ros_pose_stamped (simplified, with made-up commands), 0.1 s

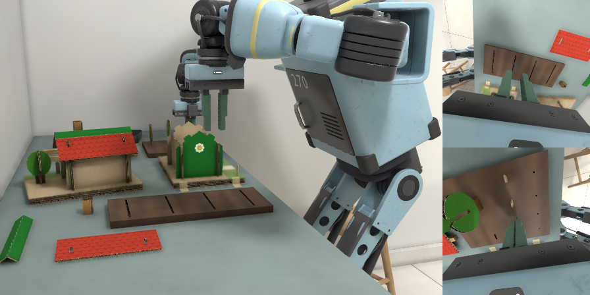R 384 -292 33, 0 0 -100, -100 0 0, 1. L 456 273 186, -1 0 -100, 100 1 -1, 20. Base. Camera 695 1144 361, -27 -93 -24, -96 28 1
right_pose: {position: {x: 0.3835, y: -0.2922, z: 0.0328}, orientation: {x: -0.708, y: 0.706, z: 0.000, w: 0.000}}
right_gripper: {position: 0.0008}
left_pose: {position: {x: 0.4557, y: 0.2729, z: 0.1856}, orientation: {x: -0.705, y: -0.709, z: 0.003, w: 0.003}}
left_gripper: {position: 0.0198}
base: {forward: 0.0000, left: 0.0000, turn_left: 0.000}

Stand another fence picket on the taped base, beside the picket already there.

right_pose: {position: {x: 0.3835, y: -0.2906, z: 0.0503}, orientation: {x: -0.708, y: 0.706, z: -0.001, w: 0.001}}
right_gripper: {position: 0.0000}
base: {forward: -0.0001, left: 0.0001, turn_left: 0.000}
